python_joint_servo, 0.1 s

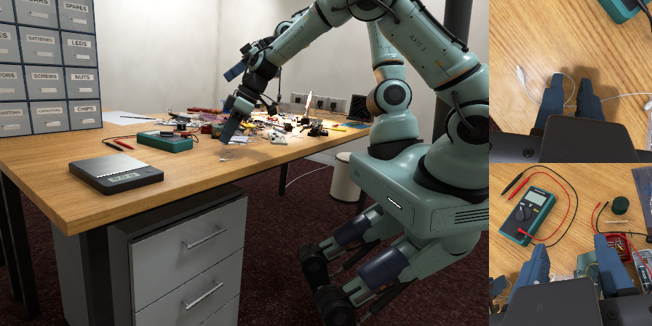R joints 9 -7 1 117 -18 8 -4, 414 -299 955, 77 0 -64, 0 -100 0, 50. L joints -48 45 -13 87 -46 40 69, 421 -110 791, 42 1 -91, 3 -100 0, 18. Torso joints 208. Camera 443 717 985, -10 -95 -31, -99 8 7
right.servo_j([0.166, -0.130, 0.023, 2.046, -0.306, 0.143, -0.070])
right.gripper.move(0.050)
left.servo_j([-0.837, 0.788, -0.224, 1.522, -0.795, 0.700, 1.201])
left.gripper.move(0.018)
torso.move(0.208)

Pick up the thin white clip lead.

right.servo_j([0.166, -0.130, 0.024, 2.046, -0.307, 0.144, -0.069])
left.servo_j([-0.835, 0.805, -0.228, 1.517, -0.798, 0.688, 1.208])
